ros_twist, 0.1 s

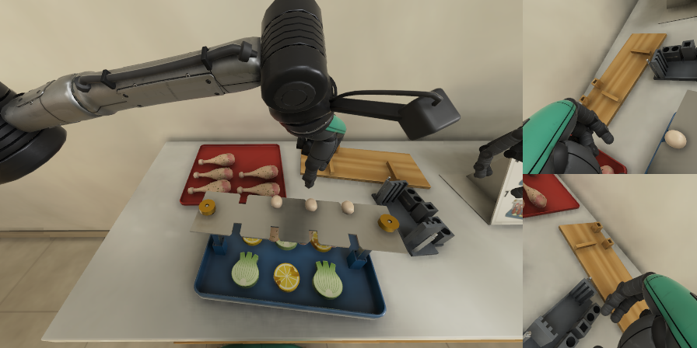R 386 -416 210, -1 0 -100, 94 33 -1, 35, tips 15 22 124, 23 72 125, 6 71 125, -10 40 66, -21 39 60. L 403 -99 211, 0 0 -100, -80 59 0, 23, tips 15 -21 124, 15 -73 125, 7 -44 74, -10 -41 65, -22 -39 59. Base. Head 0 34. Camera 160 0 442, 72 0 -69, 0 -100 0

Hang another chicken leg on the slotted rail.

right_twist: {linear: {x: 0.000, y: 0.000, z: 0.000}, angular: {x: 0.00, y: 0.00, z: 0.00}}
right_gripper: {position: 0.035}
right_thumb: {thumb_x: 0.000, thumb_y: 0.000, thumb_z: 0.000}
right_index: {index_x: 0.000, index_y: 0.000, index_z: 0.000}
right_middle: {middle_x: 0.000, middle_y: 0.000, middle_z: 0.000}
right_ring: {ring_x: 0.000, ring_y: 0.000, ring_z: 0.000}
right_little: {little_x: 0.000, little_y: 0.000, little_z: 0.000}
left_twist: {linear: {x: 0.154, y: 0.181, z: 0.021}, angular: {x: -0.02, y: 0.02, z: 0.33}}
left_gripper: {position: 0.023}
left_thumb: {thumb_x: 0.000, thumb_y: 0.000, thumb_z: 0.000}
left_index: {index_x: 0.000, index_y: 0.000, index_z: 0.000}
left_middle: {middle_x: 0.000, middle_y: 0.000, middle_z: 0.000}
left_ring: {ring_x: 0.000, ring_y: 0.000, ring_z: 0.000}
left_little: {little_x: 0.000, little_y: 0.000, little_z: 0.000}
cmd_vel: {linear: {x: 0.000, y: 0.000}, angular: {z: 0.00}}
head: {pan: 0.00, tilt: 0.00}
